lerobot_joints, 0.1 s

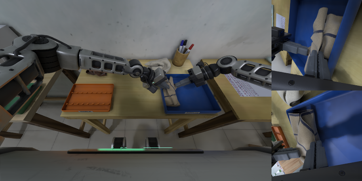R joints 60 68 -80 93 128 -59 4, 419 -238 41, 1 73 -68, 0 -68 -73, 2. L joints 81 12 -108 92 -83 19 -111, 392 -162 59, 0 -79 -61, 0 61 -79, 2. Torso joints 334. Base. Head 0 56. Camera 111 0 445, 56 0 -83, 0 -100 0
{"right_j1.pos": 59.7, "right_j2.pos": 68.1, "right_j3.pos": -80.4, "right_j4.pos": 92.9, "right_j5.pos": 127.7, "right_j6.pos": -58.8, "right_j7.pos": 4.1, "right_grip.pos": 1, "left_j1.pos": 81.2, "left_j2.pos": 12.5, "left_j3.pos": -108.2, "left_j4.pos": 92.4, "left_j5.pos": -82.9, "left_j6.pos": 19.5, "left_j7.pos": -110.5, "left_grip.pos": 2, "t1.pos": 334.5, "forward.pos": 0.0, "left.pos": 0.0, "turn_left.pos": 0.0, "pan.pos": -0.1, "tilt.pos": 56.1}

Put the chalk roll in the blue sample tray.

{"right_j1.pos": 61.4, "right_j2.pos": 68.5, "right_j3.pos": -80.1, "right_j4.pos": 94.0, "right_j5.pos": 126.2, "right_j6.pos": -59.8, "right_j7.pos": 6.7, "right_grip.pos": 0, "left_j1.pos": 81.2, "left_j2.pos": 12.5, "left_j3.pos": -108.2, "left_j4.pos": 92.4, "left_j5.pos": -83.0, "left_j6.pos": 19.4, "left_j7.pos": -110.5, "left_grip.pos": 0, "t1.pos": 334.5, "forward.pos": 0.0, "left.pos": 0.0, "turn_left.pos": 0.0, "pan.pos": -0.2, "tilt.pos": 56.0}
